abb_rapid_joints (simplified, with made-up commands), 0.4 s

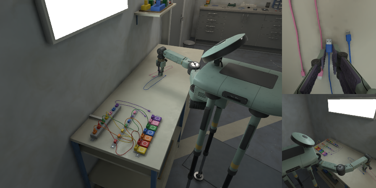R joints 63 101 -88 61 -81 96 96, 777 -348 880, 3 -1 -100, -99 15 -3, 15. Torso joints 585. Base. Camera -147 1064 1810, 52 -63 -57, -77 -64 -1
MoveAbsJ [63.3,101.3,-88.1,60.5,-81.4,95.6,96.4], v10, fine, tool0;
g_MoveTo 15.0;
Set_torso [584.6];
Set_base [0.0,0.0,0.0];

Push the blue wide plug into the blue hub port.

MoveAbsJ [63.0,103.3,-86.3,59.8,-80.2,99.7,96.6], v80, fine, tool0;
g_MoveTo 12.3;
Set_base [-0.1,0.0,0.0];
